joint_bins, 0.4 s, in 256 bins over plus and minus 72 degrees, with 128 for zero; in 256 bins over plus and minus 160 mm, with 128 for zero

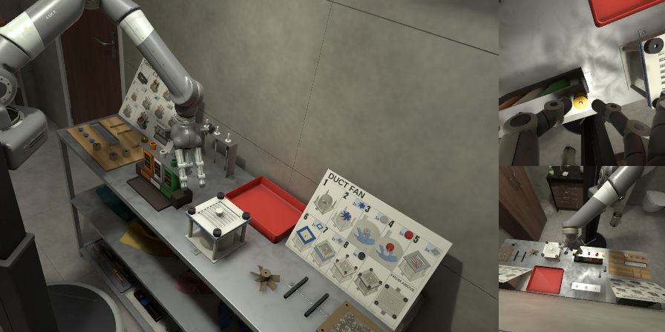R joints 23 56 -51 108 45 56 30, 301 -459 175, -1 0 -100, -88 -48 1, 31, tips 0 -28 176, 30 121 161, 0 26 178, -30 121 159. Torso joints 938. Base. Camera -779 -708 978, 82 2 -57, 11 -99 13

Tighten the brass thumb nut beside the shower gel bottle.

143 117 149 128 111 113 60 50 128 128 128 128 129 128 128 128 128 128 130 126 128 128 128 128
